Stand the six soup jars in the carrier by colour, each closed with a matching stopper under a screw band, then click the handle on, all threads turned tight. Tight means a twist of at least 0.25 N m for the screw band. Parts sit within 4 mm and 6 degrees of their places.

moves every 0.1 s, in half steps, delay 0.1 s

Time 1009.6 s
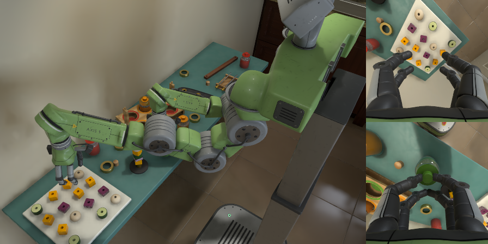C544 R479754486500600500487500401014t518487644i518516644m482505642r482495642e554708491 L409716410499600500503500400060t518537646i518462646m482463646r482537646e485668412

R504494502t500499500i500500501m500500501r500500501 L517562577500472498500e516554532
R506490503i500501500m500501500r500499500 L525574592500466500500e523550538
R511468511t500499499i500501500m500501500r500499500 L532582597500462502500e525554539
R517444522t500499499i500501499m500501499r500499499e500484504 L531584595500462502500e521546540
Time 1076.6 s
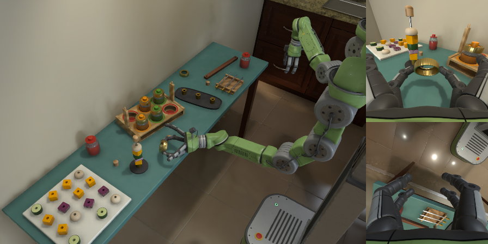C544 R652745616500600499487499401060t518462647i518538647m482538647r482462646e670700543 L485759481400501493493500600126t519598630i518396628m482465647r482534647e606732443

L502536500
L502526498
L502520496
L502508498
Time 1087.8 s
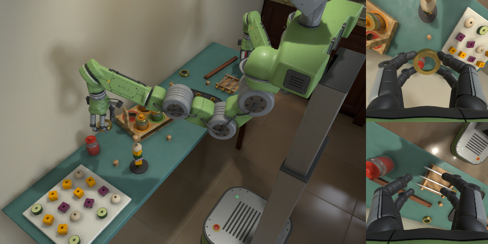C544 R588745629500600499487499401060t518462647i518538647m482538647r482462646e607701556 L422719472500600500480500402039t519527645i518472646m482472645r482527645e496674457

Li501546475m501546476r501455476 B540517499
Li501546475m501546476r501455476 B533515500
Li501546475m501546476r501455476 B526511500
Li501546475m502546476r502455476 B518508500
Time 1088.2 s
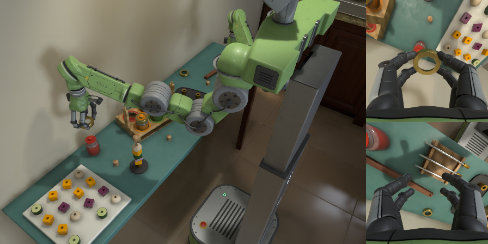C544 R570744632500600499487499401060t518462647i518538647m482538647r482462646e590701560 L404719475500600500480500402039t519527645i518472646m482472645r482527645e479674461

Li502546475m502546476r502455476 B511504500
Li502546475m502546476r502455476
Li502546475m502546476r502455476
Li502546475m502546476r502455476
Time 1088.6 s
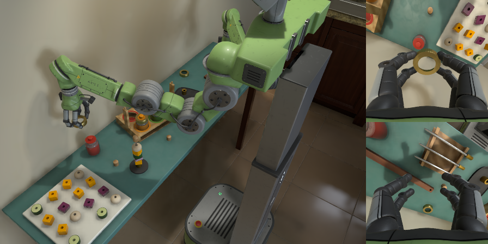C544 R565744634500600499487499401060t518462647i518538647m482538647r482462646e584701561 L399719477500600500480500402039t519527645i518472646m482472645r482527645e473674462

Li502546475m502546476r502455476
Li502546475m502546476r502455476
Li502546475m502546476r502455476
Li502546475m502546476r502455476
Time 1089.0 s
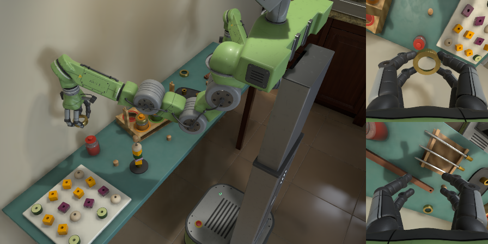C544 R566744634500600499487499401060t518462647i518538647m482538647r482462646e584701561 L400719477500600500480500402039t519527645i518472646m482472645r482527645e473674462

Li502546475m502546476r502455476
Li502546475m502546476r502455476
Li502546474m502546476r502455476
L504498500500498500500i502546474m502546476r502455476
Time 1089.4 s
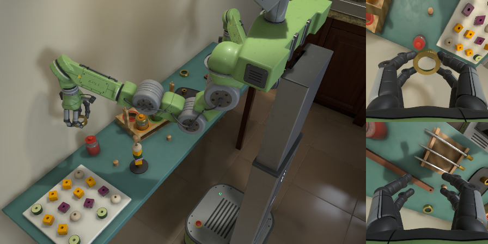C544 R565744634500600499487499401060t518462647i518538647m482538647r482462646e584701561 L399719477500600500480500402039t519527645i518472646m482472645r482527645e473674462

L502504502500482500500i502546475m502546476r502455476
L503510506500462500500i502546475m502546476r502455476e502504504
L505524509500436500500i502546475m502546476r502455476e505516505
L507534511500418500500i502546475m502546476r502455476e505520507
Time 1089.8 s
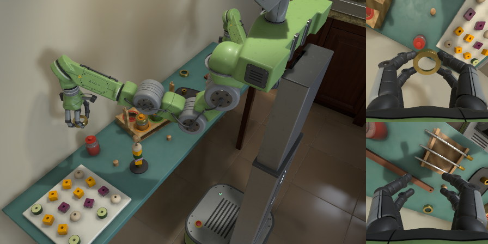C544 R565744634500600499487499401060t518462647i518538647m482538647r482462646e584701561 L399720477500600500493500400039t519527645i518472645m482472645r482527645e473674462

L507542511500408500500i502546475m502546476r502455476
L508544513500406502500i502546475m502546476r502455476
L508546513500406502500i502546475m502546476r502455476
L508546513500406500500i502546475m502546476r502455476
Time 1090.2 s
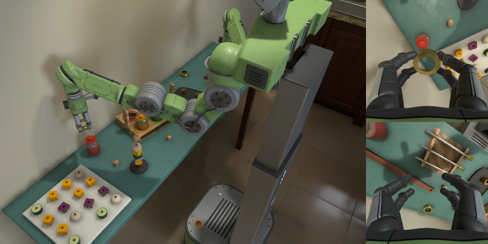C544 R565744634500600499487499401060t518462647i518538647m482538647r482462646e584701561 L400728480500600500552500415039t519527645i518472645m482472645r482527645e475678463

L508550513502406500500i502546475m502546476r502455476
L508550513500408500500i502546475m502546476r502455476
L507544511500418502500i502546475m502546476r502455476
L505536509500432502500i502546475m502546476r502455476
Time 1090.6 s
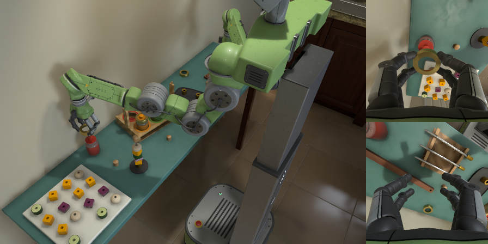C544 R565744634500600499487499401060t518462647i518538647m482538647r482462646e584701561 L402738483500600500594500465039t519527645i518472645m482472645r482527645e476679464

L505526505502454502500i502546475m502546476r502455476
L502514502500472500500i502546475m502546476r502455476
L502508500500488500500i502546475m502546476r502455476
L502502500500496500500i502546475m502546476r502455476
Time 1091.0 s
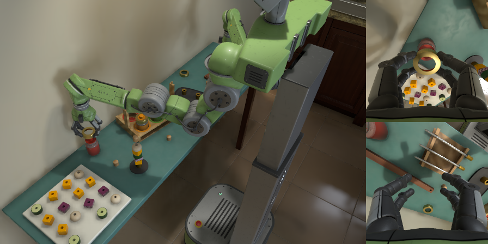C544 R565744634500600499487499401060t518462647i518538647m482538647r482462646e584701561 L402745484500600500600500501039t519527645i518472645m482472645r482527645e477680465

Li502546475m502546476r502455476
Li502546475m502546476r502455476
Li502546475m502546476r502455476
Li502546475m502546476r502455476
L502502500i502546475m502546476r502455476
L502516500i502546475m502546476r502455476
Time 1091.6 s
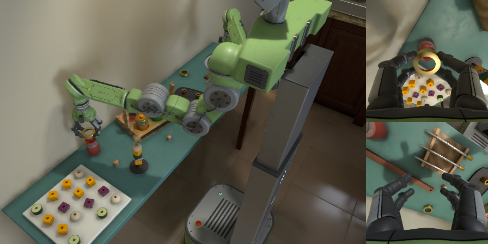C544 R565744634500600499487499401060t518462647i518538647m482538647r482462646e584701561 L402745485500600500600500503039t519527645i518472645m482472645r482527645e477680465

L500532502i502546475m502546476r502455476
L500542502i502546475m502546476r502455476
L500544500i502546475m502546476r502455476
L502534498i502546475m502546476r502455476
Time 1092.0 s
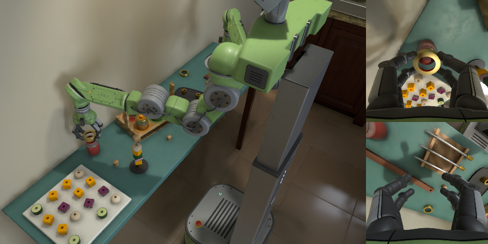C544 R565744634500600499487499401060t518462647i518538647m482538647r482462646e584701561 L402751485500600500600500503039t519527645i518472645m482472645r482527645e476683465

L502522498i502546475m502546476r502455476
L504516498i502546475m502546476r502455476
L506518497i502546475m502546476r502455476
L504514500i502546475m502546476r502455476
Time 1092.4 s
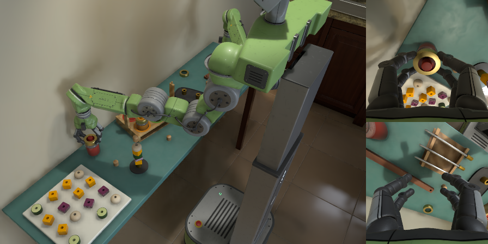C544 R565744634500600499487499401060t518462647i518538647m482538647r482462646e584701561 L402756485500600500600500503039t519527645i518472645m482472645r482527645e476686465

Li502546475m502546476r502455476
Li502546474m502546476r502455476
Li502546475m502546476r502455476e506554497
L504514500i502546475m502546476r502455476
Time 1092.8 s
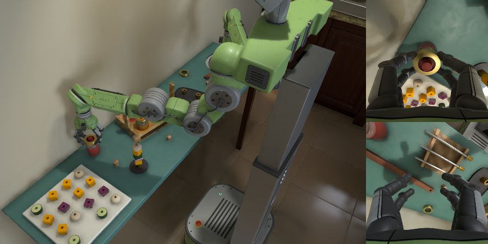C544 R566744634500600499487499401060t518462647i518538647m482538647r482462646e584701562 L402756485499600500600501503039t519527645i518472645m482472645r482527645e476686465

Li502546475m502546476r502455476
L504514500500502500500i502546475m502546476r502455476
L504514502500530500500i502546475m502546476r502455476
L504514502500564498500i502546475m502546476r502455476
L504514502500594498500i502546475m502546476r502455476
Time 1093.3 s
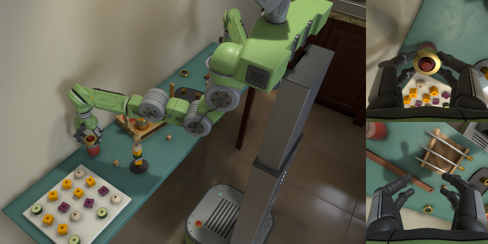C544 R566744634500600499487499401060t518462647i518538647m482538647r482462646e584701562 L402756485499600500599501489038t519527645i518472645m482472645r482527645e477686465

L504514500500612498500i502546475m502546476r502455476
L504514500500622500500i502546475m502546476r502455476
L504514500500624500500i502546475m502546476r502455476
L504514500500624500500i502546475m502546476r502455476
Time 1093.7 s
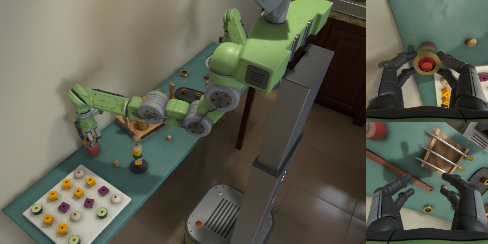C544 R566744634500600499487499401060t518462647i518538647m482538647r482462646e584701562 L402757485499600500563501423038t519527645i518472645m482472645r482527645e476689465

L504514500498624498500i502546475m502546476r502455476
L504514502498624498500i502546475m502546476r502455476
L504514502500622498500i502546475m502546476r502455476
L504514500500622500500i502546475m502545476r502455476
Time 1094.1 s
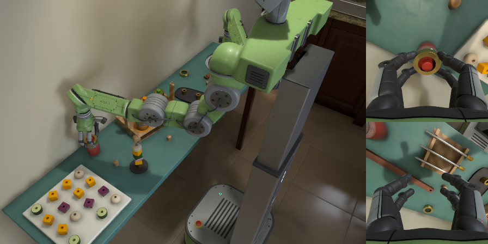C544 R566744634500600499487499401060t518462647i518538647m482538647r482462646e584701562 L402757485499600500483500402039t519527645i518472645m482473645r482527645e476693465

L506514499500624500500i502546475m502545476r502455476
L506512499500624500500i502546475m502546476r502455476
L504512500498624498500i502546475m502545476r502455476
L504512500498624498500i502546475m503545476r503455476
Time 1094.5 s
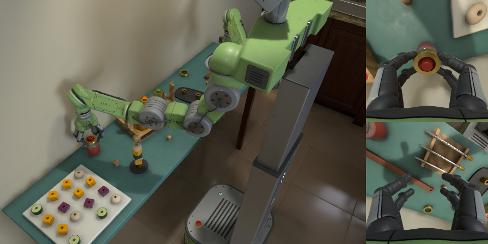C544 R566745634500600499487499401060t518462647i518538647m482538647r482462646e584701562 L402757485499600501414499449039t519527645i518472645m482472645r482527645e477696465

L506512499500624500500i502546475m503546476r503455476
L506512499500624500500i503546475m503545476r503455476
L504512500500622500500i503546475m503545476r503455476
L504512500500610500500i503546475m503545476r503455476
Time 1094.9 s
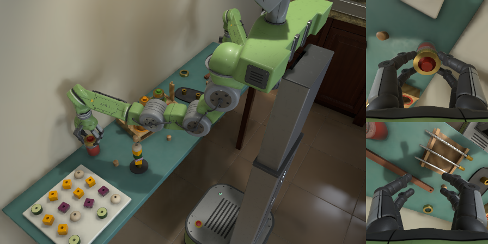C544 R566744634500600499487499401060t518462647i518538647m482538647r482462646e584701561 L402757485499600500405499532039t519527645i518472645m482472645r482527645e476699465

L506512499500594500500i503546475m503545476r503455476
L504512500500558500500i503546475m503545476r503455476
L504512500500526498500i503546475m503545476r503455476
Li503546475m503545476r503455476
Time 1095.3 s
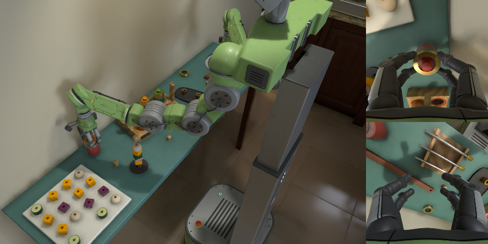C544 R566744634500600499487499401060t518462647i518538647m482538647r482462646e584701561 L402757485499600500435499576039t519527645i518472645m482472645r482527645e476701465

Li503546475m503545476r503455476
L504510498i503546475m503545476r503455476
L504500498i503546475m503545476r503455476
L504490500500498500500i503546475m503545476r503455476
L504486500500486500500i503546475m503545476r503455476
